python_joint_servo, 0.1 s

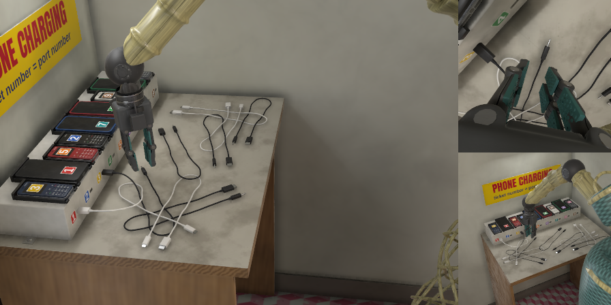R joints 122 8 2 77 -2 -48 70, 883 -287 64, -4 8 -100, -96 -27 2, 30. Torso joints 636. Base. Camera 825 929 802, -11 -85 -52, -99 15 -4
arm.servo_j([2.130, 0.148, 0.029, 1.341, -0.037, -0.835, 1.217])
arm.gripper.move(0.030)
torso.move(0.636)
base.move(0.000, 0.000, 0.000)

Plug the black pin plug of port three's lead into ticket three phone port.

arm.servo_j([2.127, 0.168, 0.020, 1.366, -0.036, -0.801, 1.208])
